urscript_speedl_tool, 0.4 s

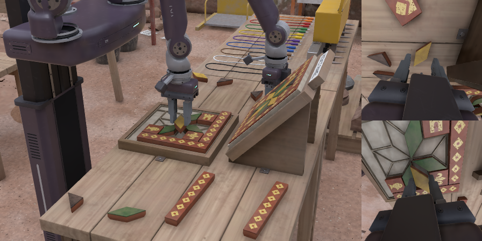R -17 632 1247, 0 100 0, 92 0 -38, 33. L 277 655 1399, 0 100 0, -53 0 -85, 50. Base. Camera 711, -1 45 89, 100 3 0

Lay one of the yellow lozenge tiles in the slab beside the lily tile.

speedl(in_tool([0.001, 0.001, 0.045, 0.00, 0.00, 0.00]), a=5) # right
rq_move(193) # right
speedl(in_tool([-0.002, -0.002, 0.051, 0.00, 0.00, 0.00]), a=5) # left
rq_move(119) # left
set_base([0.000, 0.000, 0.000])
